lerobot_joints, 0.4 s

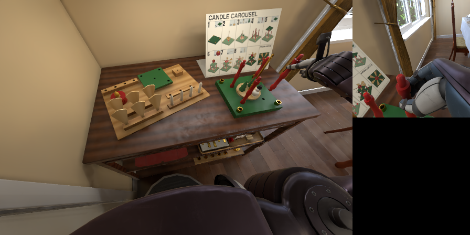R joints 92 106 -86 120 39 -66 131, 417 -530 211, 78 0 -62, 1 -100 2, 10, tips 12 26 105, 21 48 106, 6 49 106, -8 34 51, -18 34 46. Torso joints 533. Base. Camera 118 -18 481, 53 -12 -84, -22 -98 0
{"j1.pos": 92.4, "j2.pos": 106.0, "j3.pos": -85.8, "j4.pos": 120.0, "j5.pos": 38.5, "j6.pos": -65.7, "j7.pos": 130.9, "grip.pos": 12, "thumb_x.pos": 12.5, "thumb_y.pos": 25.9, "thumb_z.pos": 104.9, "index_x.pos": 20.7, "index_y.pos": 48.0, "index_z.pos": 105.9, "middle_x.pos": 5.5, "middle_y.pos": 48.9, "middle_z.pos": 106.1, "ring_x.pos": -8.3, "ring_y.pos": 34.4, "ring_z.pos": 51.3, "little_x.pos": -18.0, "little_y.pos": 33.9, "little_z.pos": 46.2, "t1.pos": 533.2, "forward.pos": 0.0, "left.pos": 0.0, "turn_left.pos": 0.0}

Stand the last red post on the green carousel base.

{"j1.pos": 89.0, "j2.pos": 106.2, "j3.pos": -93.5, "j4.pos": 119.5, "j5.pos": 29.5, "j6.pos": -60.3, "j7.pos": 140.4, "grip.pos": 0, "thumb_x.pos": 13.5, "thumb_y.pos": 33.5, "thumb_z.pos": 103.2, "index_x.pos": 19.2, "index_y.pos": 44.2, "index_z.pos": 104.8, "middle_x.pos": 5.3, "middle_y.pos": 45.2, "middle_z.pos": 104.6, "ring_x.pos": -8.4, "ring_y.pos": 34.5, "ring_z.pos": 51.2, "little_x.pos": -17.7, "little_y.pos": 34.0, "little_z.pos": 46.1, "t1.pos": 533.3, "forward.pos": 0.0, "left.pos": 0.0, "turn_left.pos": 0.0}
